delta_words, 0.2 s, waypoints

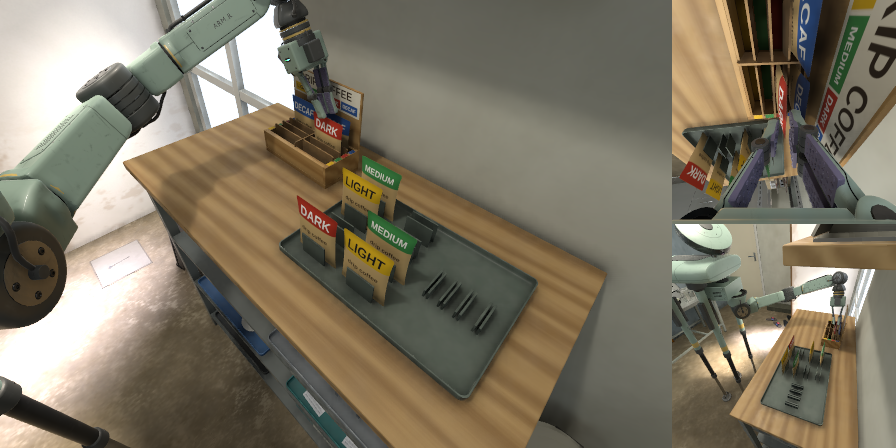R -20 339 710, 36 91 -18, 70 -14 70, 13. Base. Camera 502, 1 71 71, 100 -2 0

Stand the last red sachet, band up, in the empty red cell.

R left 5 up 31 near 24 tipaway 0 open 9 B500500500
